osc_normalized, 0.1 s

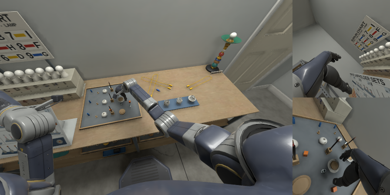R 620 84 62, 2 1 -100, 80 59 2, 68, tips 15 5 125, 24 88 126, 6 88 126, -9 40 66, -21 39 60. L 398 459 392, 34 71 -62, -45 -46 -76, 96, tips 15 12 123, 21 -106 124, 4 -106 125, -13 -107 122, -28 -104 102. Base. Head -11 53. Camera 106 -12 711, 58 -11 -81, -18 -98 0

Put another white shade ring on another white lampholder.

[0.005, 0.035, -0.035, 0.002, 0.002, 0.026, -0.42, 0.000, 0.000, 0.000, 0.000, 0.000, 0.000, 0.000, 0.000, 0.000, 0.000, 0.000, 0.000, 0.000, 0.000, 0.000, 0.000, 0.000, 0.000, 0.000, 0.000, 0.000, -1.00, 0.000, 0.000, 0.000, 0.000, 0.000, 0.000, 0.000, 0.000, 0.000, 0.000, 0.000, 0.000, 0.000, 0.000, 0.000, 0.000, 0.000, 0.000, 0.000, 0.000]
